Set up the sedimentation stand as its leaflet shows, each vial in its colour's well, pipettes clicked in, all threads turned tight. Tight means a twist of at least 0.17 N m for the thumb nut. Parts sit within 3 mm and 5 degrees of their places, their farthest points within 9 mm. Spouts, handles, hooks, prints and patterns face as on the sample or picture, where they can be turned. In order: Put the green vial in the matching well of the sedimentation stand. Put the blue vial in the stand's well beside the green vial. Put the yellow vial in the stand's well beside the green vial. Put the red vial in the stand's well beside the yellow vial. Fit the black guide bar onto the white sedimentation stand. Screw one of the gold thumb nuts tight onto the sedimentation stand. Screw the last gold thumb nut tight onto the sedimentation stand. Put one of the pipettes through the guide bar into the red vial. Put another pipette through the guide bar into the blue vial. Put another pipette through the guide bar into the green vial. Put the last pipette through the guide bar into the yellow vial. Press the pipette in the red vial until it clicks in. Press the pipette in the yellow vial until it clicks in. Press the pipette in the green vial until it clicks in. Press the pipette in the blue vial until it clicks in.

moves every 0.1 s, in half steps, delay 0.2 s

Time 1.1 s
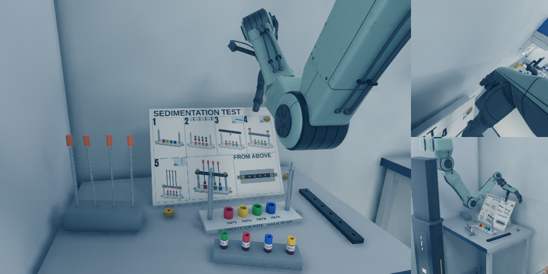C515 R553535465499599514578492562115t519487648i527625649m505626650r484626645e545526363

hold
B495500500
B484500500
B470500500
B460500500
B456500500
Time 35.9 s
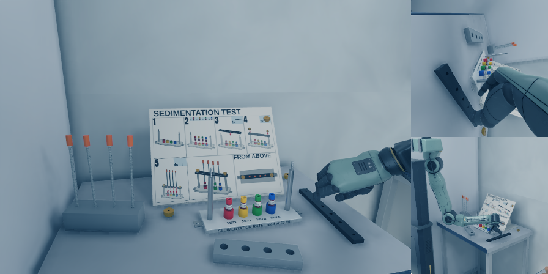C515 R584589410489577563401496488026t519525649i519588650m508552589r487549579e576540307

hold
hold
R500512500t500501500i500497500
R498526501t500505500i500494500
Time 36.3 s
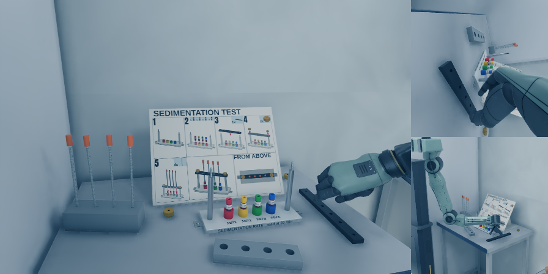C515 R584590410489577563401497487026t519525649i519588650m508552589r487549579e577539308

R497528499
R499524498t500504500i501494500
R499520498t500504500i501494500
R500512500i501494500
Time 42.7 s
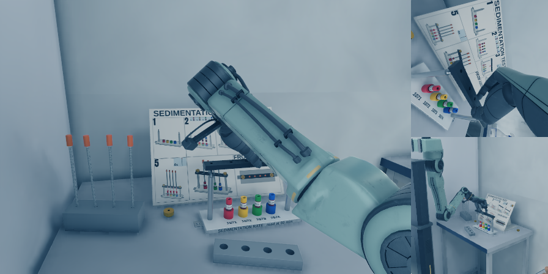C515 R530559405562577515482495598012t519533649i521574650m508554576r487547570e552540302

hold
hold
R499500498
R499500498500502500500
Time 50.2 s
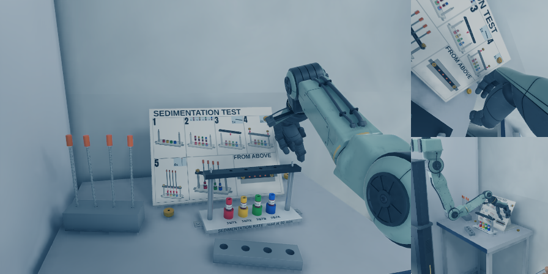C515 R567565435538592512481495598044t519524648i531588650m508588650r487548580e561538317

R515508513498500505500
R516508514
R514508515500498504500
R512510516500498504500
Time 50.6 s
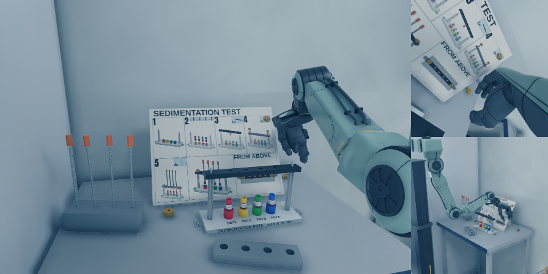C515 R570567438535593511481495598044t519524648i531588650m508588650r487548580e563537320

R512510516500500504500
R511510517500500504500
R509508518500500504500
R509510518499500503500
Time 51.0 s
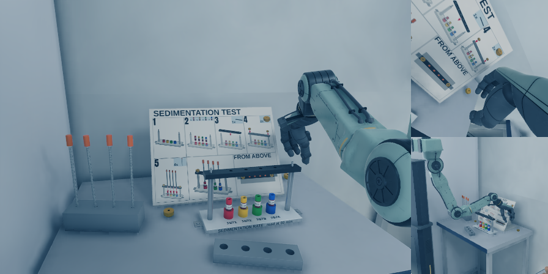C515 R573570442532594511480495598044t519524648i531588650m508588650r487548580e564536323

R511510517499498503500
R511508517500498504500
R511510517500500504500
R509512518500500504500
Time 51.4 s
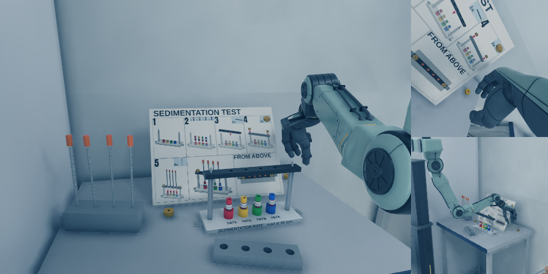C515 R575572446530595511479495598044t519524648i531588650m508588650r487548580e566534326

R505510520500498504500
R503510521500498504500
R502510519499500503500
R502510519499500503500
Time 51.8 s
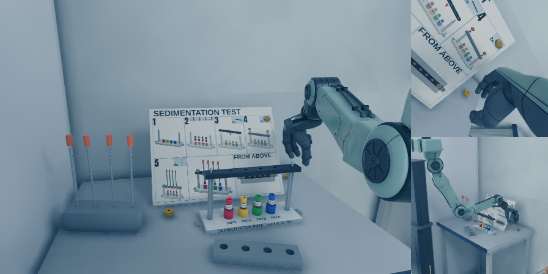C515 R576575450526596511479495598044t519524648i531588650m508588650r487548580e567532330

R502510519500498504500
R502510519500498504500
R502510519499498503500
R502512519499500503500
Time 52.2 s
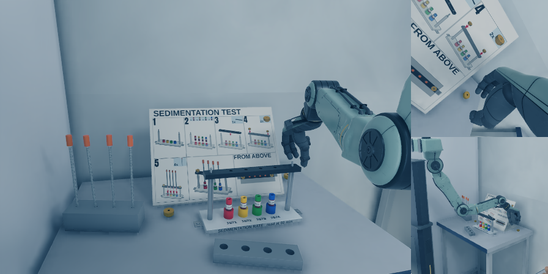C515 R577577455523597510478495597044t519524648i531588650m508588650r487548580e568530335

R502510519500500504500
R502510517
R498510514499498503500
R497510512499498503500
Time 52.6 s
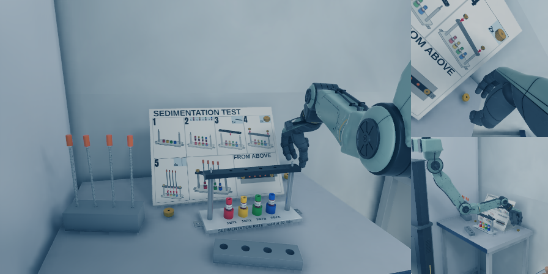C515 R577580459521597509478496597044t519524648i531588650m508588650r487548580e569528339

R497512512
R498508510501500502500
R498502505
hold
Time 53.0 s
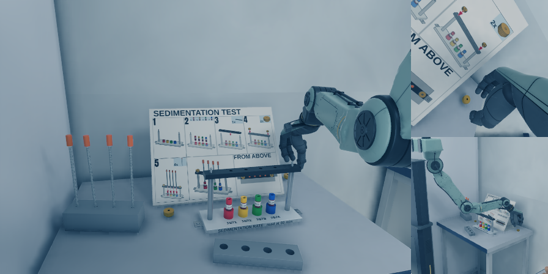C515 R577582461519598509477496597044t519524648i531588650m508588650r487548580e569525342

hold
R500504504
R498510510499500503500
R498512514499498503500
R500510513499498503500
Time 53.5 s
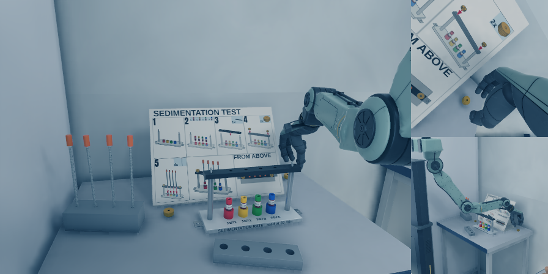C515 R577583462519598509477495597044t519524648i531588650m508588650r487548580e570525343

R498508510
R498508505
R497508504
R499508503
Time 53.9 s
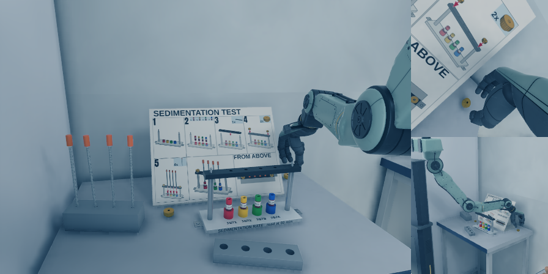C515 R576585465517598508476496597044t519524648i531588650m508588650r487548580e570522347

R499506503
R499506503
R499506503
R499506503
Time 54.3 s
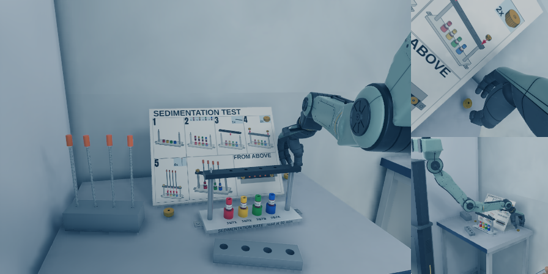C515 R576587466517598508476496597044t519524648i531588650m508588650r487548580e570522348

R499506503
R498508501498500501500
hold
hold
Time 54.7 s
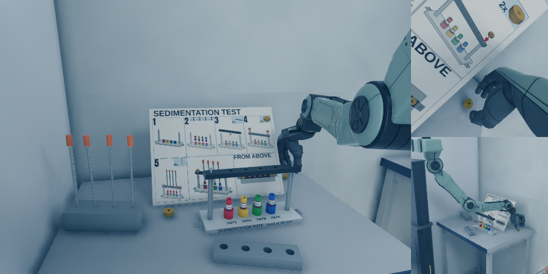C515 R576588467517598508476496597044t519524648i531588650m508588650r487548580e570521349

hold
R495512498t500503500i500498500m500497500
R492526497t500504500i500496500m500496500
R492530497t500504500m500496500
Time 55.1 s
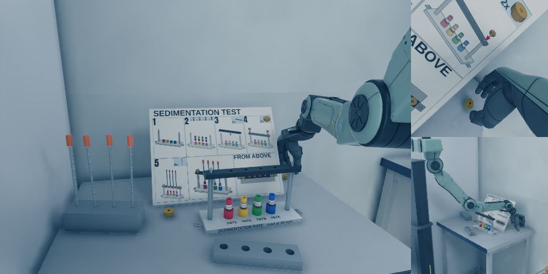C515 R576589467516598508476496597044t519524648i531588650m508588650r487548580e570520349

R497526499t500503500i500496500m500496500
R500518500t500503500i500496500m500496500
R500510500t500503500i500496500m500496500
R500504500t500503500i500496500m500496500
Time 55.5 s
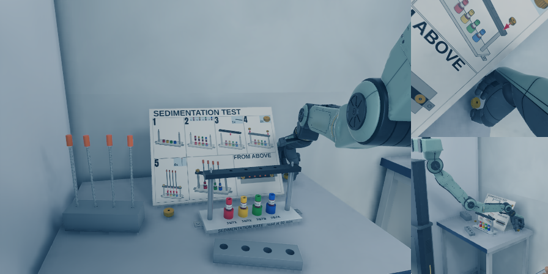C515 R574596466516598507476497597035t520529648i531583650m508582650r487548580e570520350

Rt500503500i500496500m500496500
Rt500503500i500496500m500496500
Rt500504500i500496500m500496500
Rt500504500i500496500m500496500
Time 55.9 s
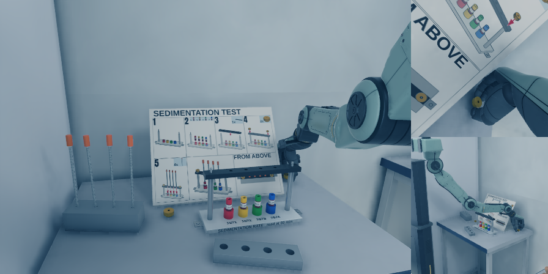C515 R574596466516598508476496597027t520532648i531578650m508578650r487548580e570520350

Rt500499500i500496500m500495500
R500498500t500502500i500499500m500499500
R500482500t501508498i500498499m500499499r500500497
R501462497t501514497i499497499m500497498r500500496
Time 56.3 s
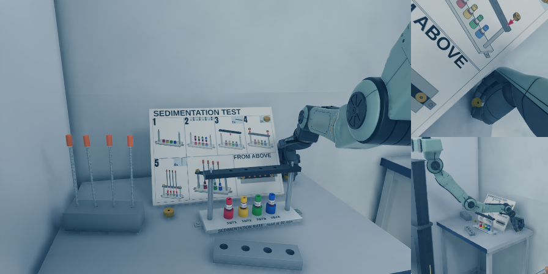C515 R574596466516598508476496597022t520533649i531574650m508574650r487548580e570520350

R505450482501498502500i499495498m500495497
R509446464501496502500t501512497i499493498m500494497r500500496
R508446452
R502450441500496500500m500494498r500500497
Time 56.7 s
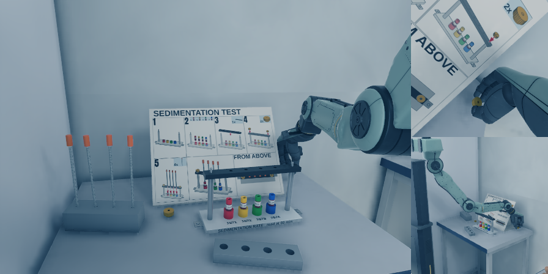C515 R575588463515598508475496597019t520536648i531575650m508574649r487548576e570522347

R498454432498494501500r500501497
R490452425498494501500
R480450418498494501500r500501497
R471446414497494499500
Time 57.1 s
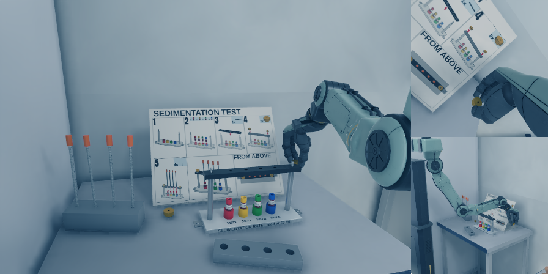C515 R575576450515598510472495596019t520536648i531574650m508574649r487549572e570530334

R467442414497492499500r500501497
R464444413497492499500
R460448413497492499500
R457458416498492501500r500501499
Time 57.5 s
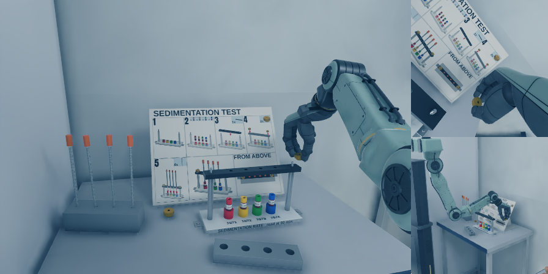C515 R569564431515598511467495594019t520536648i531574650m508573649r487550568e568537319

R458470423498494501500
R462488441496494500500
R473504462
R484510481498498501500
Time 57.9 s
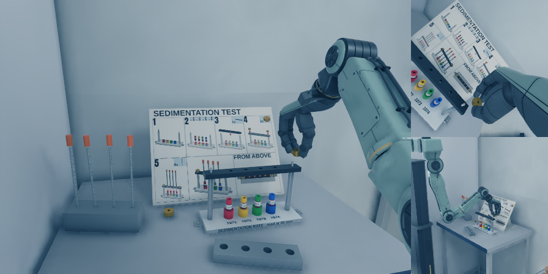C515 R561556415515598512462495592019t520536648i531574650m508573649r487551567e565540306

hold
hold
hold
hold
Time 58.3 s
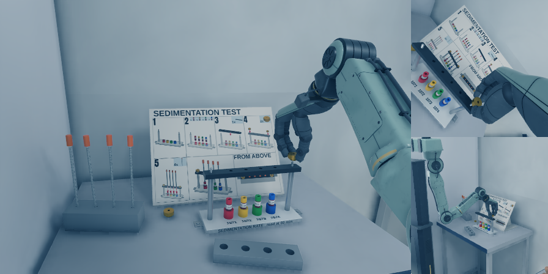C515 R557557410514598511461496592019t520536648i531574650m508573649r487551567e564541302

R500504500
R500508500
R500510500
R500510500
R500510500
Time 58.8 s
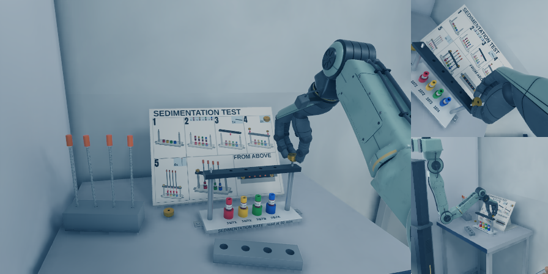C515 R557558410514598511461496592019t520536648i531574650m508573649r487551567e564541302

R502510499
R502506499
hold
hold
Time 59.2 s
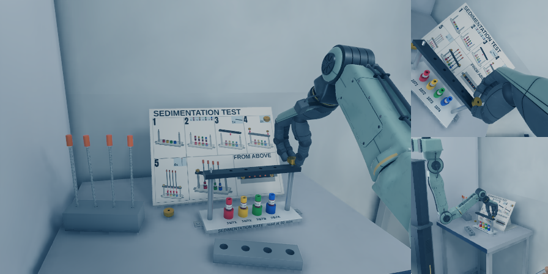C515 R557560410514598511460496592019t520536648i531574650m508574649r487551567e564541301

R500502500t501506499i499497499m500497499
R500504500t500499500i500499500m500499500
R502502499i500501500m500501500
R497502495499500503500i500501500
R481502469495496509500t500499500i500501500m500501500
R469502450493492512500i500501500m500501500
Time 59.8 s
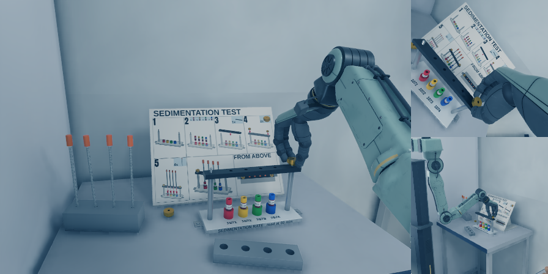C515 R557560410514598511461496592021t520535649i531575650m508575650r487551567e564541300

R497504479490490516500t500497500i500503500m500497498
R540502523490490516500t500498500m500492496
R576500537493492512500t500499500m499492496
R581500529495492509500m498489496
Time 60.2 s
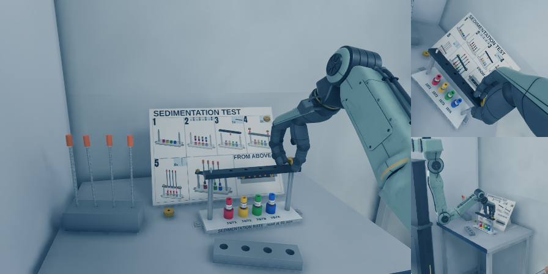C515 R553561405505600507456496590028t520533648i531577650m509584652r487551567e565542298

R530500539497492504500m499493498
R469498546500492500500i498491498m500500501
R448496512501490497500i499499499m500504501r500498505
R455498471500490500500i500501500m500505501r500499506
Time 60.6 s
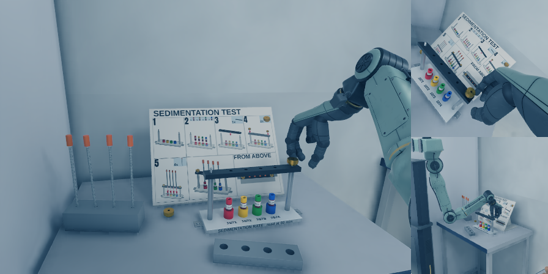C515 R565561413497600503450496587026t519532648i531580650m508575648r487551567e569539310

R453500467501492502500t501500500m500503501r500499506
R448500476501492502500r500499505
R477500458500490500500t506506499r500499504
R516502441500490500500t502504500
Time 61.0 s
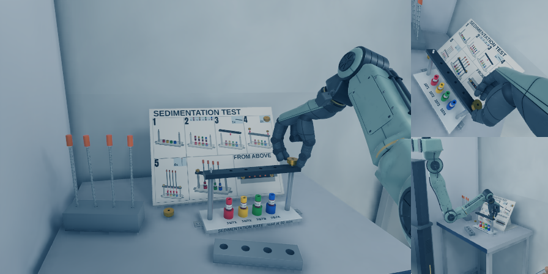C515 R554561411498600503444496583034t516527649i531580650m508580649r487550573e567540309

R538500482500490500500t500501500r500500502
R549498536500490500500t499500500r500500502
R565500555498492501500
R567502547498492501500m499492497
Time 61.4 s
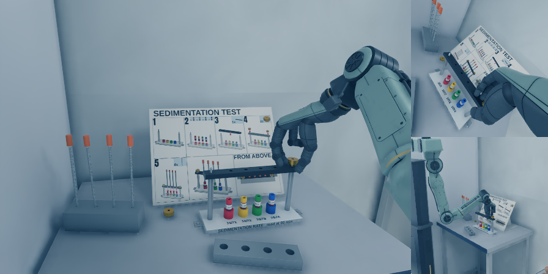C515 R553561403498600503439496579029t521532649i531580650m508581650r487549577e567541304

R519500544499492498500i498495499
R463498538501492497500i498493499m500499500
R450496502502492499500m500501501
R462500463500492500500i501500500r500499501
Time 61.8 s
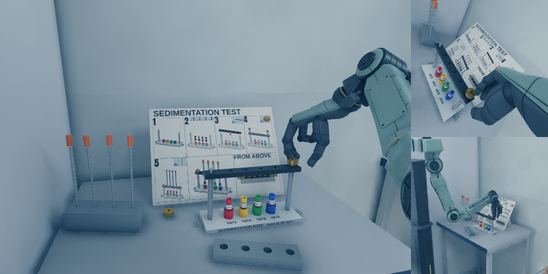C515 R564561414497600502433496574029t520532648i531581650m508579649r487549579e571538316

R459500458500490500500i500501500
R455500466501490502500i500501500r500500501
R487500455501492502500t504506500
R529500446500492500500
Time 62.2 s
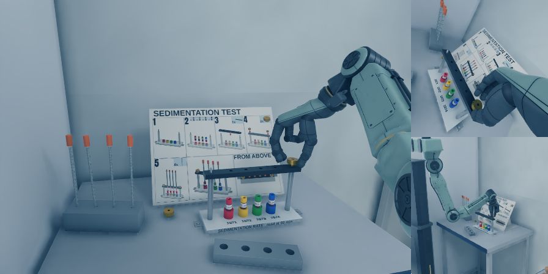C515 R554561411498600502428497569034t516527649i531580650m508580650r487548579e569538314

R542500491500490500500t500501500
R540500545498490501500
R553500568498492501500t500499500
R558502559499492498500t500499500m499493498
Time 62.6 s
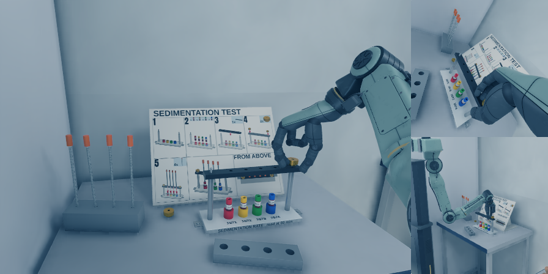C515 R556561403497600503423496563030t520533649i530580650m509583651r487549580e569540309

R509500547499492498500i499494499
R452498530500492500500i499492499
R449496491502490499500i500498500
R472500456502490499500
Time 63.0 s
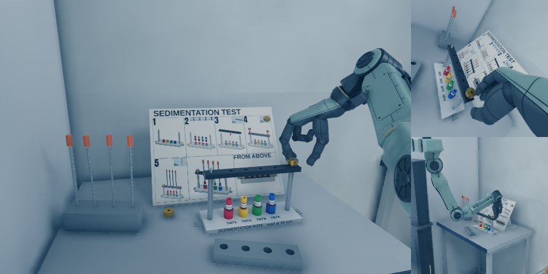C515 R564562415497600502419497559031t520532649i531583650m508580650r487549580e573535323

R471500450501492502500i500501500
R463500456501492502500
R497500453500490500500t504506499
R540502454500490500500
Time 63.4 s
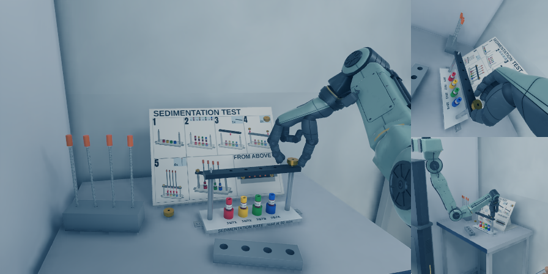C515 R554561410497600502415496552034t517527649i531579650m508580650r487549580e570537319

R543500501498490501500t500501500
R528500553498490501500
R537500576499492498500
R545502569499492498500
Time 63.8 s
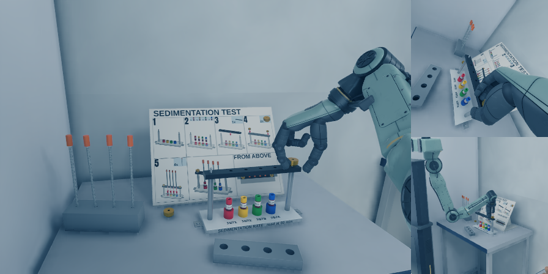C515 R557561403496600502411496545029t520532648i531580650m509582650r487549580e571538316

R500500547500492500500
R449496518500492500500i499493499
R455496480502492499500i500499500
R483498452502490499500
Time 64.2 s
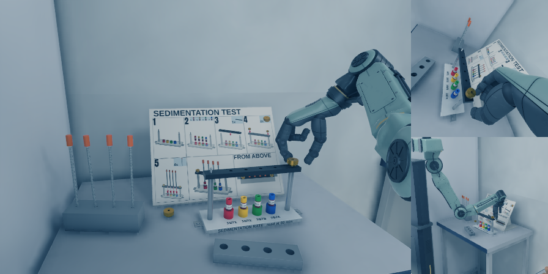C515 R561562417496600501408496539029t520532649i531581650m508580650r487549580e574532329

R482502444501490502500t501500500
R474500451501492502500t505503500
R509500454500492500500t505507499
R549500463500490500500
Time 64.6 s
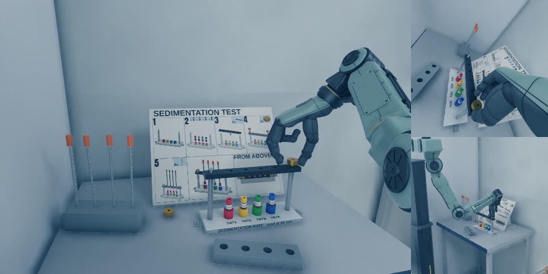C515 R554561409497600501405496532034t516526649i531580650m508580650r487549580e572535324

R542500508498490501500t500501500
R517502558498490501500t499499500
R521500583499492498500m499499500
R531502574499492498500m498494498
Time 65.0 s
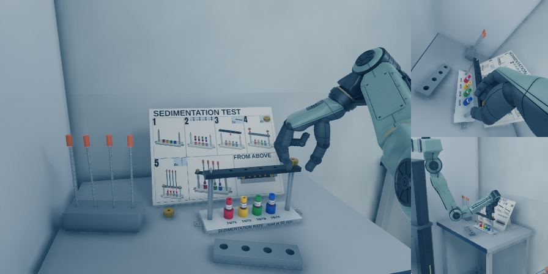C515 R558561402496600502404496526028t521533648i531580650m508580650r487549580e573535322

R504500518500496496500
R474498464499500494500i499492498m500499500
R470498457499500494500m501501501
R488498479501500497500i500495499
